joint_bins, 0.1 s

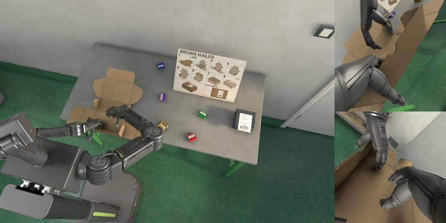R joints 57 36 -92 93 76 -34 -25, 453 -38 830, 2 2 -100, 22 98 3, 55, tips 13 8 105, 18 73 105, 3 78 105, -10 79 102, -23 79 90. L joints 19 35 -70 115 2 -66 55, 362 51 796, -3 1 -100, -93 36 4, 81, tips 13 11 103, 18 -89 104, 3 -90 105, -11 -90 102, -24 -88 86. Torso joints 802. Base. Camera -38 -548 2237, 39 12 -91, 24 -97 -3

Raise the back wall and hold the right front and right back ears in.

132 135 131 128 140 124 105 123 129 130 128 128 128 128 128 126 128 128 126 128 128 125 128 128 128 128 128 128 128 128 255 128 128 128 128 128 128 128 128 128 128 128 128 128 128 128 128 128 128 128
